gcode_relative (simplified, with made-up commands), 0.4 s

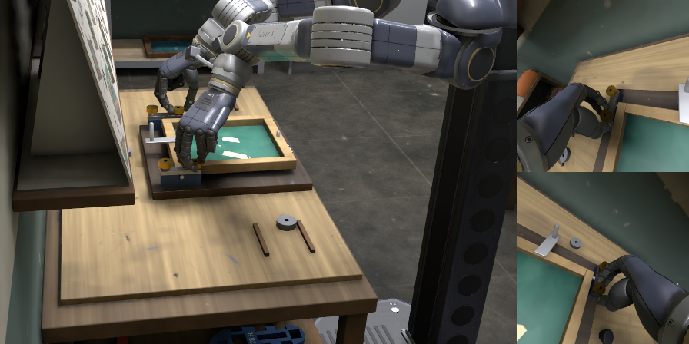R 536 -139 80, 0 0 -100, 99 -16 0, 19, tips 9 28 125, 24 62 125, 6 62 125, -10 42 56, -22 42 51. L 534 123 78, 0 0 -100, -76 -65 0, 18, tips 19 -30 124, 24 -64 125, 5 -62 124, -10 -43 56, -22 -41 51. Base. Camera 734 1411 727, -22 -86 -46, -97 22 5

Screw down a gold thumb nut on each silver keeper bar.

T1 G91 G1 X0.0 Y0.0 Z0.0 A0.0 B0.0 C0.0 S37.5
T1 M100 (thumb) 3.9 -9.8 -0.6
T1 M100 (index) -0.1 9.7 0.0
T1 M100 (middle) 0.0 9.1 0.1
T1 M100 (ring) 0.6 -1.2 3.7
T1 M100 (little) -0.5 -1.1 1.7
T2 G91 G1 X0.4 Y-0.1 Z0.2 A0.0 B0.0 C0.0 S37.8
T2 M100 (thumb) -2.3 10.8 0.3
T2 M100 (index) 0.1 -7.8 0.0
T2 M100 (middle) 0.3 -10.2 0.6
T2 M100 (ring) -0.3 1.4 4.1
T2 M100 (little) 0.0 1.5 3.0
